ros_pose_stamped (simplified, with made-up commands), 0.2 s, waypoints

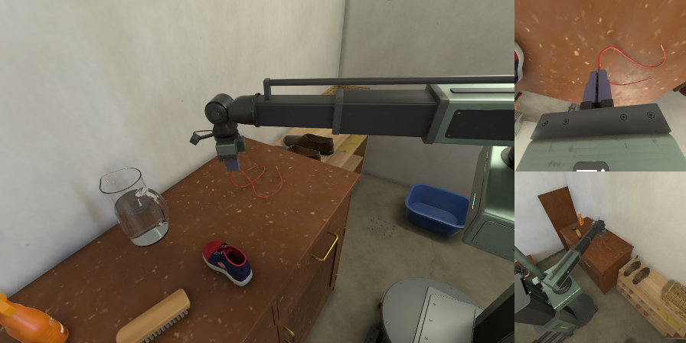R 715 284 294, -1 -1 -100, 62 -79 0, 1. Camera 247 675 724, 55 -58 -61, -77 -62 -10
pose: {position: {x: 0.7149, y: 0.2844, z: 0.2939}, orientation: {x: 0.945, y: 0.327, z: -0.006, w: 0.002}}
gripper: {position: 0.0014}

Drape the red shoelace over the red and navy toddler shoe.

pose: {position: {x: 0.7148, y: 0.2844, z: 0.3224}, orientation: {x: 0.945, y: 0.326, z: -0.005, w: 0.001}}
gripper: {position: 0.0000}
